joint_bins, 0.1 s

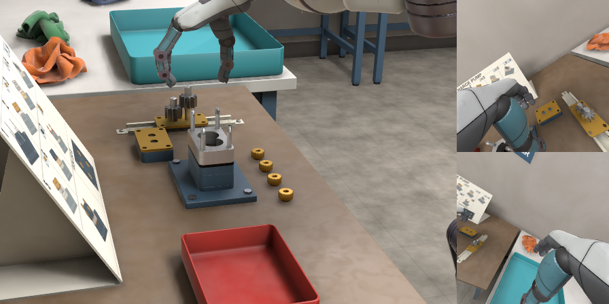R joints 30 106 -4 127 85 -58 42, 545 -429 445, 0 0 -100, 100 0 0, 119, tips 21 -14 152, 30 130 154, 6 130 155. L joints 88 33 -88 108 33 -83 87, 715 17 155, 5 0 -100, -99 -14 -5, 81, tips 21 -9 153, 33 -110 155, 9 -109 154. Torso joints 524. Camera 837 1342 585, -12 -91 -40, -99 13 1

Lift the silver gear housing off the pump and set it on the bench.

128 128 128 128 128 128 128 255 128 128 128 128 128 128 128 128 128 129 137 128 132 129 132 125 172 128 127 128 128 130 128 128 128 128 128
